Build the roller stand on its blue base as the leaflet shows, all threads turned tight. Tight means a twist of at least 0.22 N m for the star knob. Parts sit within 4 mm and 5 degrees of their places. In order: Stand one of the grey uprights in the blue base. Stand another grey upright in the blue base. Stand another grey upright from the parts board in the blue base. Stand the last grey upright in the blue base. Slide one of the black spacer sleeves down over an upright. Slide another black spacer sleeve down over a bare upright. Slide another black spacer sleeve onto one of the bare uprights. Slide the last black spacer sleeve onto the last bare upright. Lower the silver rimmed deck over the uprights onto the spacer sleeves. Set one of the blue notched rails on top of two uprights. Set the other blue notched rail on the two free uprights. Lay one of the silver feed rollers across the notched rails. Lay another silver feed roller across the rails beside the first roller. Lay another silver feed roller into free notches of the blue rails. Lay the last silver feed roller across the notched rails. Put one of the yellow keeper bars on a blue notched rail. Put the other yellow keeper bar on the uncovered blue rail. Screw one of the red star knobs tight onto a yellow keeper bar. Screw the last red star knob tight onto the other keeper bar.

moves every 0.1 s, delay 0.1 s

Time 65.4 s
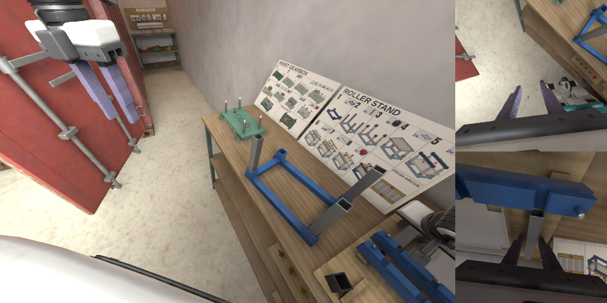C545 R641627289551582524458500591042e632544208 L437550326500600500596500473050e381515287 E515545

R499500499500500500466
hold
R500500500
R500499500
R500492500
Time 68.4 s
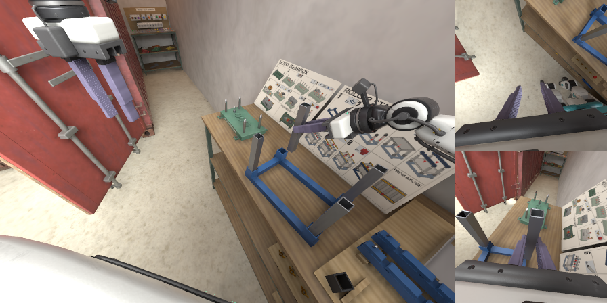C545 R560583363455560566582498557025e621548248 L437549326500600500596500473050e381515287 E515545

R493504505502501503500
R497503501
R499501500501500500500
hold
hold
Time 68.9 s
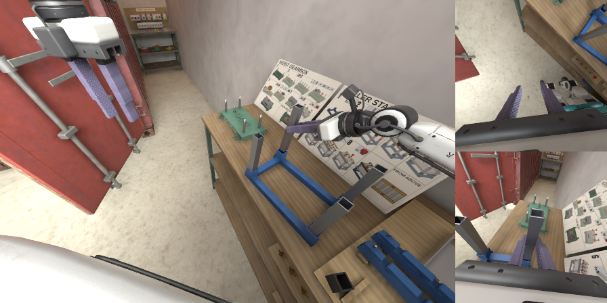C545 R557585365454557568583500556025e619551251 L437549326500600500596500473050e381515287 E515545

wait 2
R500501500
R499503500
R499506500
R499507500
R500509500
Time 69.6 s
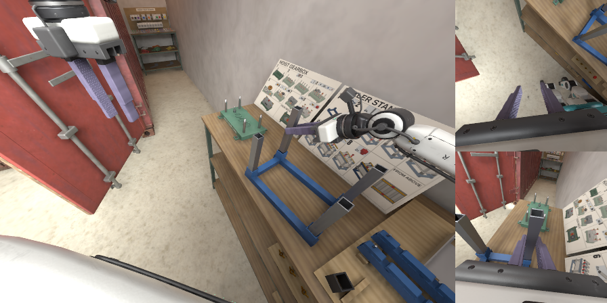C545 R557588365454557568583500556025e618551251 L437549326500600500596500473050e381515287 E515545

R500511499e500502499
R500514499e500503499
R500515500e499506499
R500515500e499506499
R501511500
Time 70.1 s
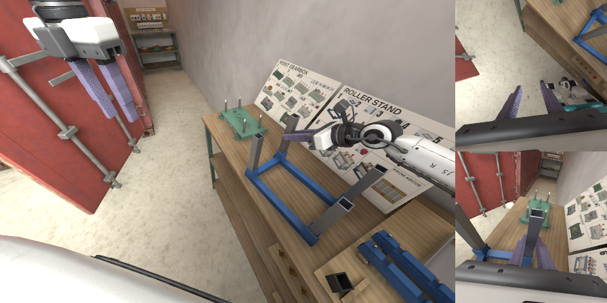C545 R556595365454557568583500556025e618554250 L437549326500600500596500473050e381515287 E515545

R500506499
R500502499
hold
R500500500
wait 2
R500501500501500500520
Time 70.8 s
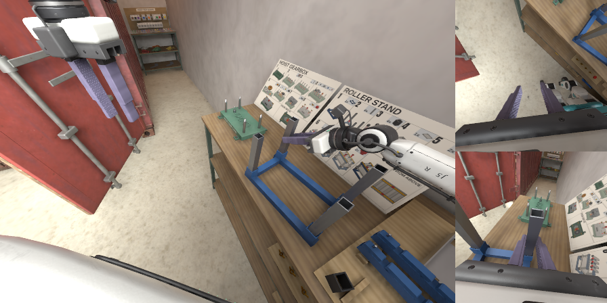C545 R557598365454557568583500556025e618555250 L437549326500600500596500473050e381515287 E515545

hold
R500501500500500500500
hold
hold
hold
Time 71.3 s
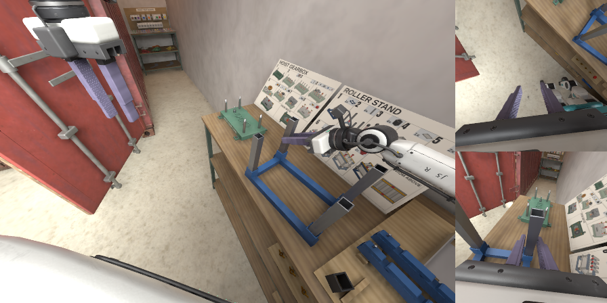C545 R557598365454557568583499556042e618555250 L437549326500600500596500473050e381515287 E515545

R502498497
R505493491
R510487485500500500503
R514482480
R512481473499498500500
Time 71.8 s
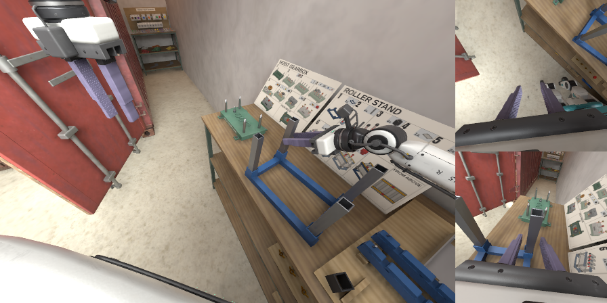C545 R559595362454557569583499556048e620554247 L437549326500600500596500473050e381515287 E515545

R506482466499493501500
R502482457498488501500
R501481447497483500500
R503481440497478500500
R507483437497474500500
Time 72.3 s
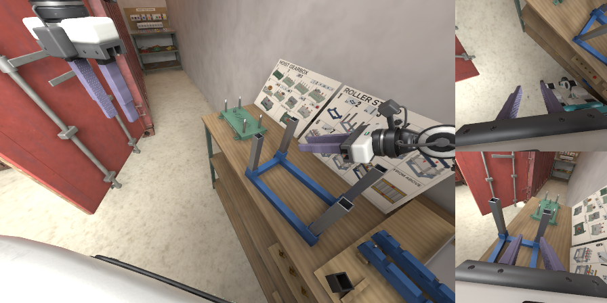C545 R563585341444558559573501568048e628549231 L437549326501600500596500473050e381515287 E515545

R511488436497472499500
R515496436498470497500
R515506436499471495500
R513516437499473493500
R509524438499476493500
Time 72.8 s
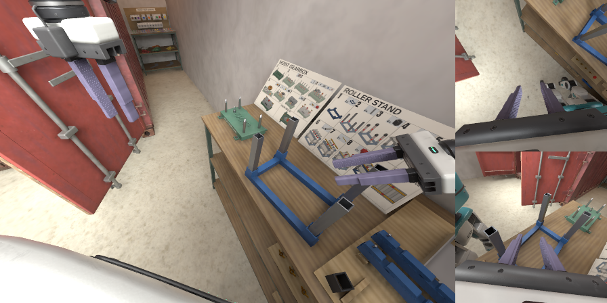C545 R569581306427564524532501595048e632546217 L437549326501600500596500473050e381515287 E515545

R504530440500479493500
R499534442500483493500
R495536444499486494500
R492535449499489495500
R490533456500491496500
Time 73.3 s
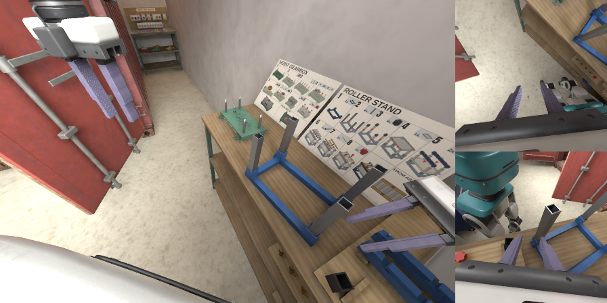C545 R570597274432573498497499600048e632543202 L437549326500600500596500473050e381515287 E515545

R491527466500494497500
R494518479499497498500
R497511489499498499500
R499507495
hold
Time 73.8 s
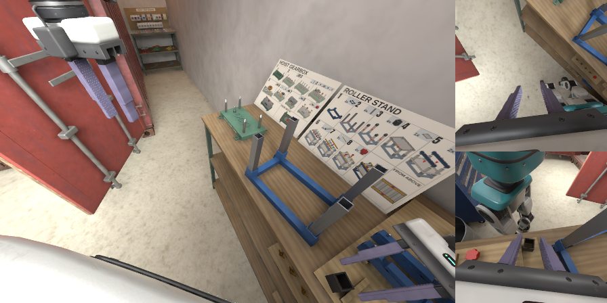C545 R566610258436576491487500599048e631540194 L437549326500600500596500473050e381515287 E515545

R500501500
hold
hold
hold
R500505501
R500511501500499499500
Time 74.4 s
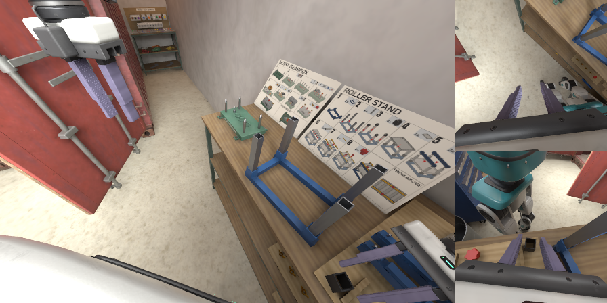C545 R566611258436576491487500599048e631540194 L437549326500600500596500473050e381515287 E515545

R500517501
R501520500
R500516500
R500511500
R500506500
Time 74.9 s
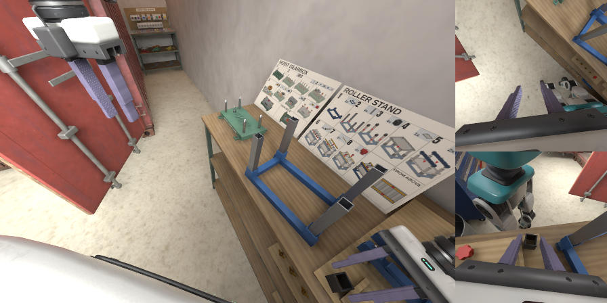C545 R566619258436577490486500599048e632543197 L437549326500600500596500473050e381515287 E515545

R500503500501500500460
R500501500501500500460
R500500500500501500460
hold
R500500500
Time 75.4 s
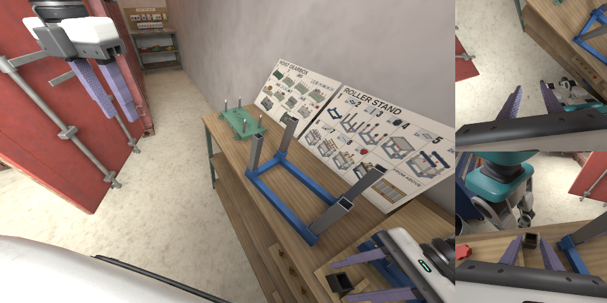C545 R566621258436577491486500599040e632543197 L437549326500600500596500473050e381515287 E515545

R500500500500500500468
R500499500
R500492500
R500484500
R500477500
R501474502
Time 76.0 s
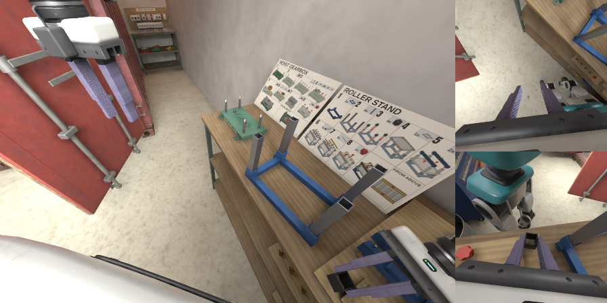C545 R566617258436577492486500599032e632542196 L437549326500600500596500473050e381515287 E515545

R504475510
R509477521499502500500
R512473534498506501500e503505520
R513468545498509501500
R512466551498512501500
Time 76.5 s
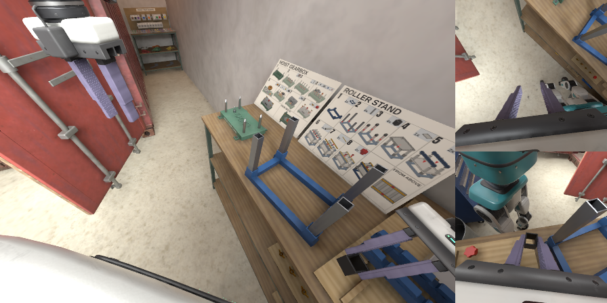C545 R570603267436576493491501600032e632542200 L437549326500600500596500473050e381515287 E515545

R508467553497515501500
R504468555497517500500
R500470557497519500500
R495472558498521500500
R491474559499522499500e494494534
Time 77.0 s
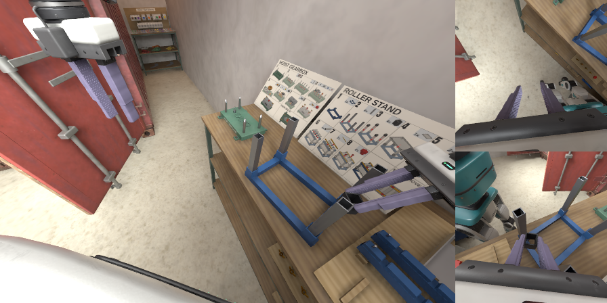C545 R574585296435576507519507598032e632545219 L437550326500600500596500473050e381515287 E515545

R488476560500522498500
R485478560500522498500
R483480559501521498500
R483481559503520498500
R483481560504519497500
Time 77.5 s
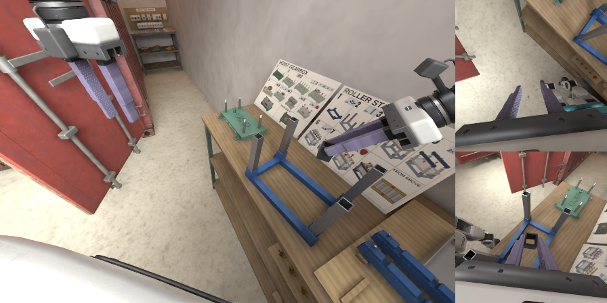C545 R567572329444578530556508583032e626542240 L437550326500600500596500473050e381515287 E515545

R483483559503518497500
R485486555504516498500
R488490549504514498500
R493496536503511499500
R496501522503507499500
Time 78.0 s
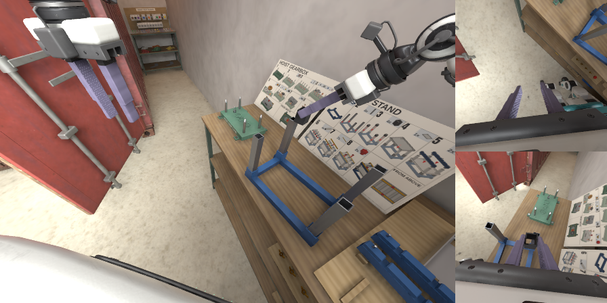C545 R558563359460578548579502562032e613535260 L437550326500600500596500473050e381515287 E515545

R499504511502504499500
R500504504
hold
R500502499
hold
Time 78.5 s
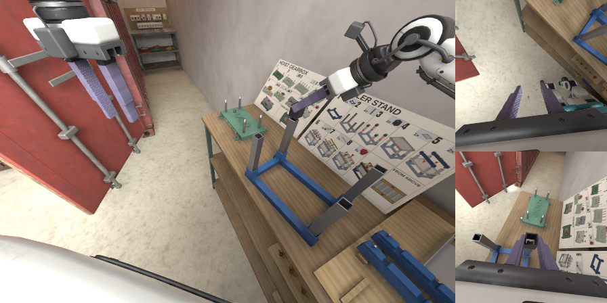C545 R557564365464577553583500556032e610535263 L437550326500600500596500473050e381515287 E515545

hold
hold
R500503500
R500505501501501501500
R501507501
R501508500
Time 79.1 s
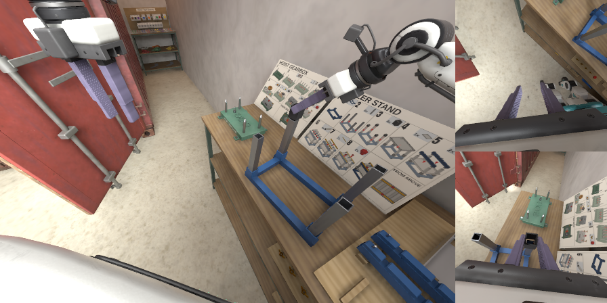C545 R557565365464576554583500556032e610536263 L437550326500600500596500473050e381515287 E515545

R500512499
R499517500e502505498
R500525500e502509498
R500532500e502512498
R500537500
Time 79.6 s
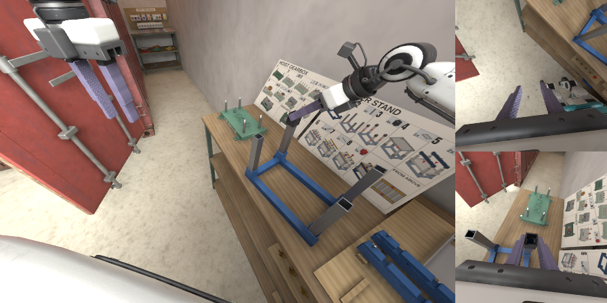C545 R557574365464576554583500555032e611539262 L437550326500600500596500473050e381515287 E515545

R500536500
R500536500
R500536500
R500536500
R500535500
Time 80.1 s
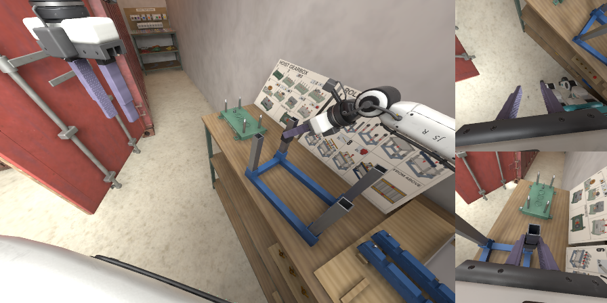C545 R557594365464576554583500555032e612548260 L437549326500600500596500473050e381515287 E515545

R500527500
R500518500
R500510500
R500504500
hold
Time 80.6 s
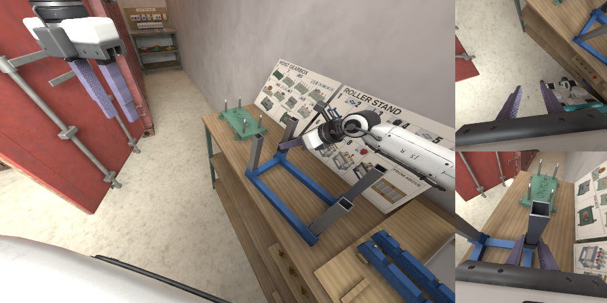C545 R557607365464576554583500555032e611554260 L437549326500600500596500473050e381515287 E515545

hold
R500502500500500500514
hold
hold
hold
R500500500
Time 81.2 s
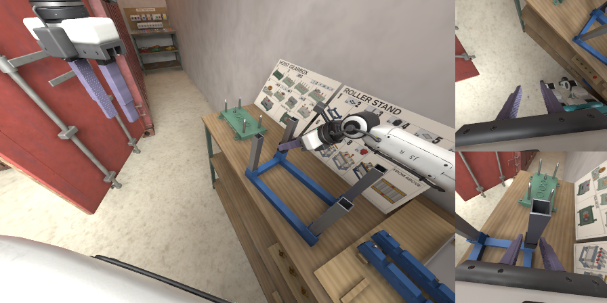C545 R557607365464576554583500555046e611554259 L437550326500600500596500473050e381515287 E515545

hold
R502497497
R506493491
R511487485500500500503
R514482480
R518480477498504500500
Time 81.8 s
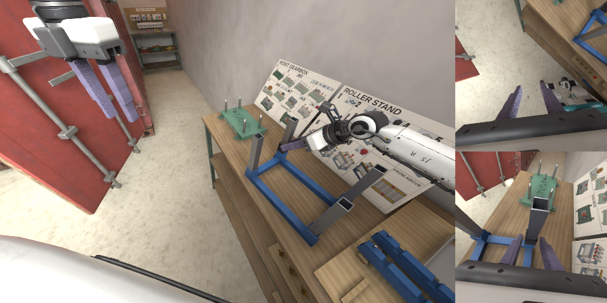C545 R559604361464576554583500555046e614553256 L437549326500600500596500473050e381515287 E515545

R523482478494512500500
R532485477491519500500
R543486473489524500500
R551488469489527499500
R554490467489528499500
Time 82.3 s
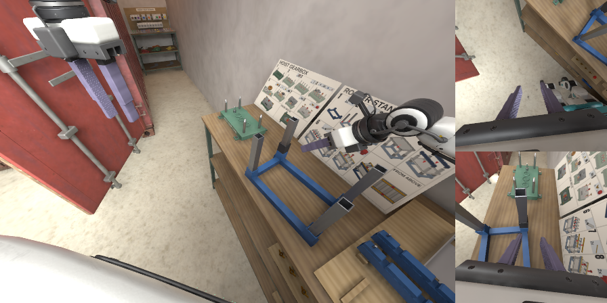C545 R575595348478582553595505531049e623545245 L437550326501600500596500473050e381515287 E515545

R555494465489528499500e511485478
R555497464489528499500
R555499462490528498500
R555501460490528498500
R553503458490528498500
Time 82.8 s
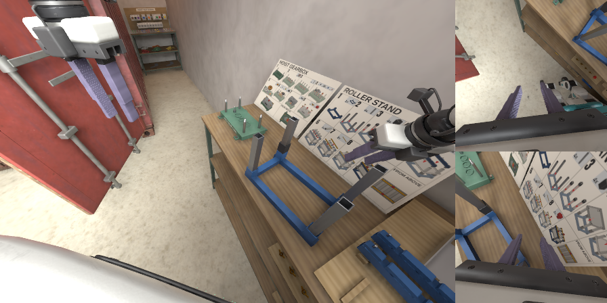C545 R605591329506591540597504478049e629539232 L437549326500600500596500473050e381515287 E515545

R552504457491528498500
R551506456492528497500
R550507455493529497500
R548508454494529496500
R547508454495529495500
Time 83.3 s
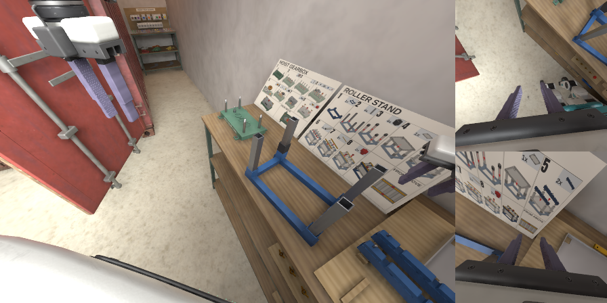C545 R634594305525595517572494431049e632538220 L437549326500600500596500473050e381515287 E515545

R545509453496529494500
R543509452496528494500e502498480
R541510452497528493500e501497481
R539509453499529492500
R537509453499529492500
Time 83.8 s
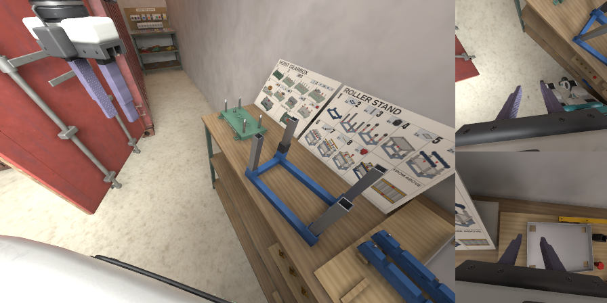C545 R658599279538592493524483404049e633538208 L437549326500600500596500473050e381515287 E515545

R535509452499528492500
R532509451499528491500
R530509451499528491500
R528509451500528491500
R526508450500528492500
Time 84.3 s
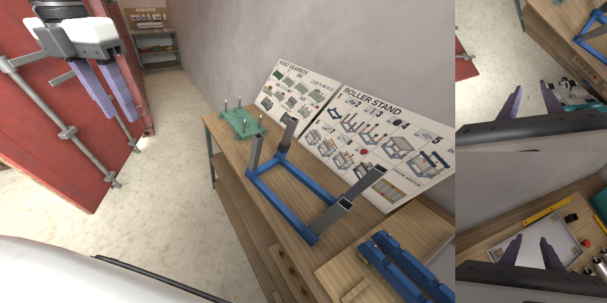C545 R677604252542586470468483407049e632538200 L437549326500600500596500473050e381515287 E515545

R524507450499528492500
R521507450499529493500
R519506450499529493500
R517505450499529493500
R513505452499527494500
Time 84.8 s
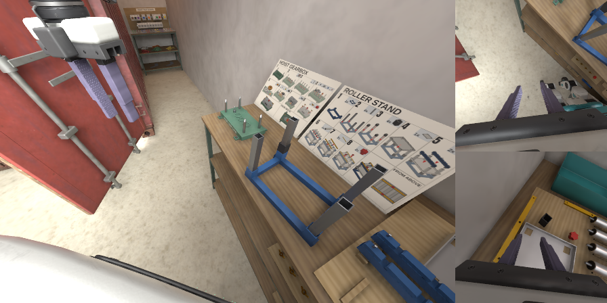C545 R689608224531580449422490438049e632539196 L437549326500600500596500473050e381515287 E515545

R510504456500525494500
R507503462499521495500
R504502469499517497500
R502502477499513498500
R501503483500510498500
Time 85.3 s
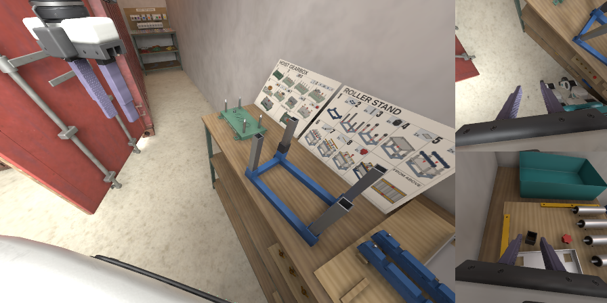C545 R694610202512577438402498478049e632539196 L437549326500600500596500473050e381515287 E515545

R500504490500506498500
R500503495499503499500
R500502498
hold
hold
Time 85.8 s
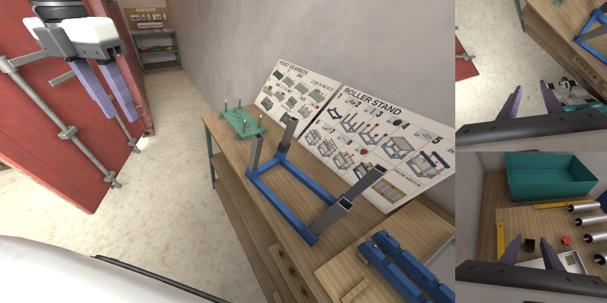C545 R695612196507577436401500489049e632540196 L437549326500600500596500473050e381515287 E515545

hold
R501506501501499500500
R502514501501498500500
R502520500
R501523500
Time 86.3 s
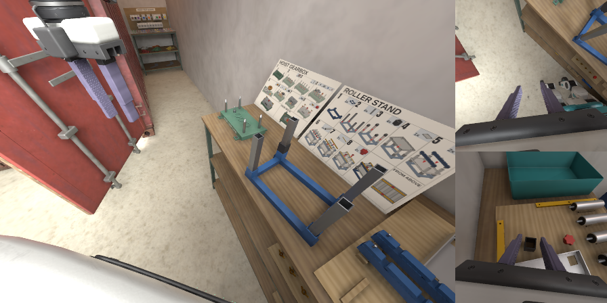C545 R695617197508577437401500487049e632541198 L437549326500600500596500473050e381515287 E515545

R500520500
R500514501
R500507500
R500503500500500500460
R500502500500500500460
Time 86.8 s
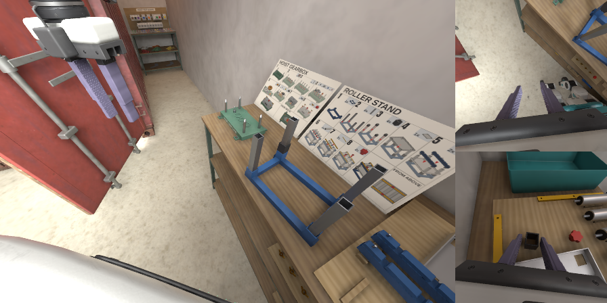C545 R695624197508577437401500487049e632543201 L437549326500600500596500473050e381515287 E515545

R500501500500500500460
hold
R500500500500500500463
hold
R500498500
R500492500
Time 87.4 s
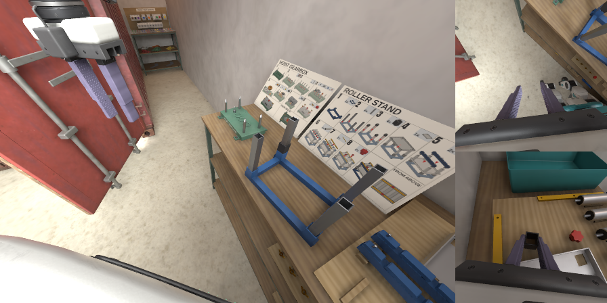C545 R695624197508577437401500487032e632544201 L437549326500600500596500473050e381515287 E515545

R500484500
R500477500
R499475501500499500500
R499482506500497500500
R498491512500494501500
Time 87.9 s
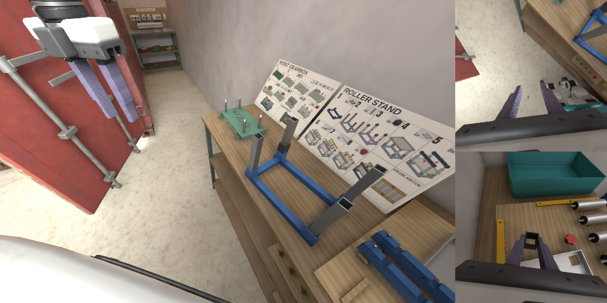C545 R695615197509577437401500486032e632540197 L437549326500600500596500473050e381515287 E515545

R496495517499493502500
R494496520500492502500
R491497525500491502500
R487497528500490502500
R482496535501487502500
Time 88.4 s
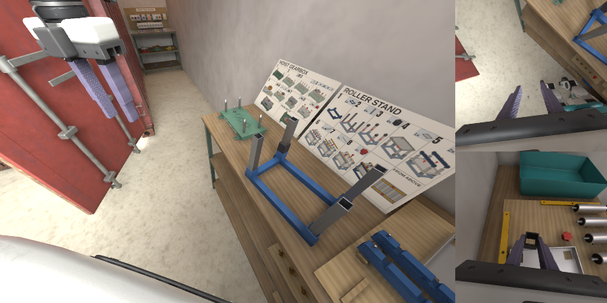C545 R692612207515577439404497473032e632540196 L437549326500600500596500473050e381515287 E515545

R476494541501485503500
R469493545501483503500
R464494547502481503500
R460493546502481503500
R457493544502481503500
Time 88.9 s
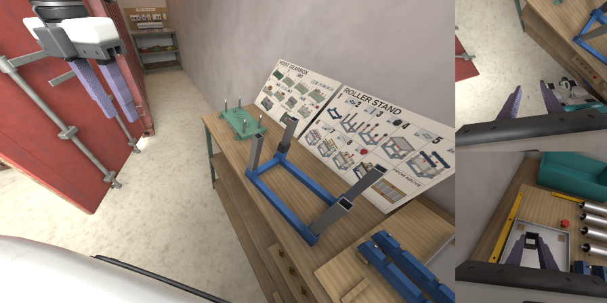C545 R678608229530579447417495445032e632539196 L437549326500600500596500473050e381515287 E515545

R455492542502482503500e502499511
R454491540502482502500e502499515
R452491539502482502500e502500519
R451491538502483502500e502502524
R451490536501484501500e501502528
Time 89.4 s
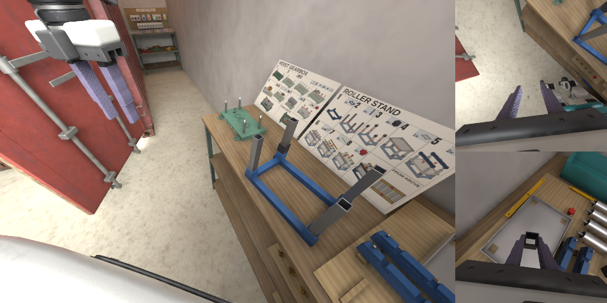C545 R653604252544582464442495419032e632540203 L437550326500600500596500473050e381515287 E515545

R450489535501484500500e500502532
R449489535502484501500e498499536
R449489534502484500500e496491541
R449488533501485500500e492484545 Le500500500
R449487533501485500500e488482547
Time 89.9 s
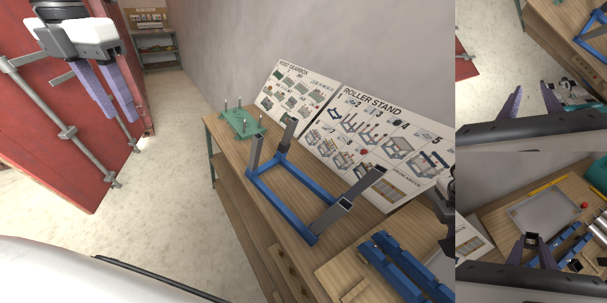C545 R625598271552583482470498405032e632538221 L437549326500600500596500473050e381515287 E515545

R449487533501485500500e483479548
R448487533502486499500e477470549
R448485532502486499500e469461548
R448485532501487499500e463455544
R448485532501487499500e455452539
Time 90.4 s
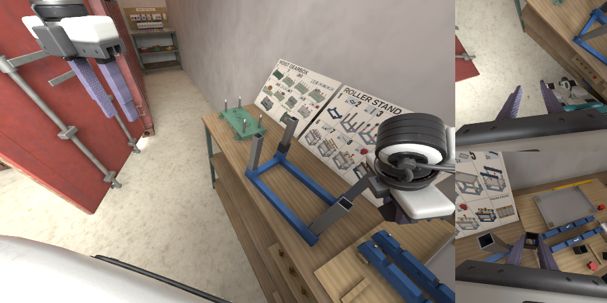C545 R597590289557582499497501400032e620523249 L437549326500600500596500473050e381514287 E515545

R448485533501487499500e448451532
R449484533501488500500e447462527
R449484533501488500500e454480524
R449484533501488499500e457492523
R449484534501489499500e456496521
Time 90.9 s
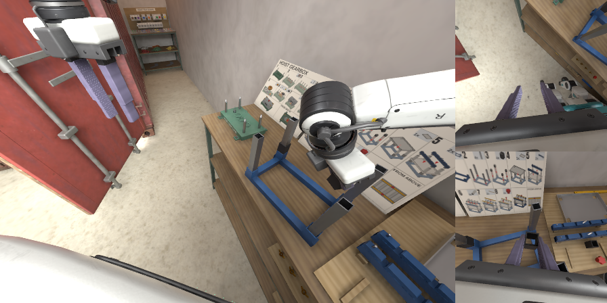C545 R569581307558580513520502402032e593502267 L437550326500600500596500473050e381515287 E515545

R450483535500489499500
R451483536501489499500
R452484537501489499500
R453484537501489498500
R457485536501490498500
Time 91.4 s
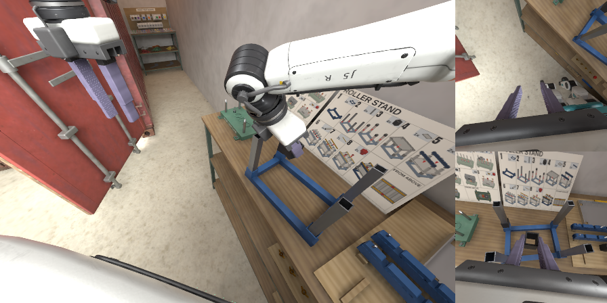C545 R541572326556579525539501408032e568502276 L437549326500600500596500473050e381515287 E515545

R463488533501490499500
R475493525501491499500
R486497516501493499500
R495500508501495500500
R499501503501497500500
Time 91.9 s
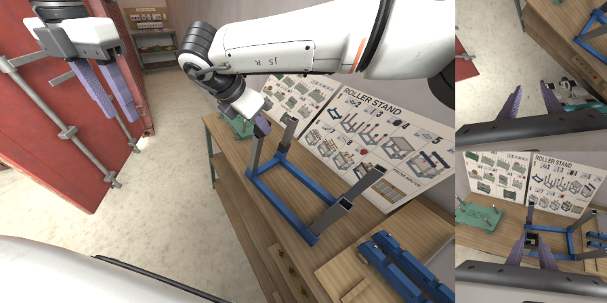C545 R524567341554577534554500416032e551504279 L437550326500600500596500473050e381515287 E515545

hold
hold
hold
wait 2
R500502501
R500505501
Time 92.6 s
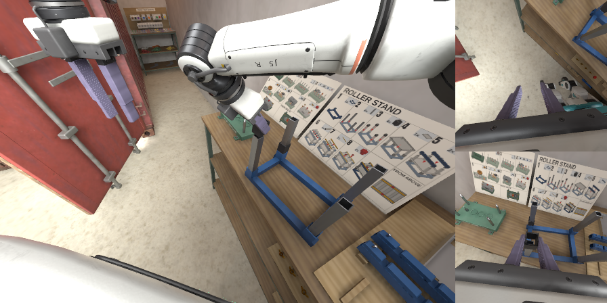C545 R524567342553577536556500417032e551504279 L437549326500600500596500473050e381515287 E515545

R500507501
R500508500500500499500
R499510500
R499514500
R500524500
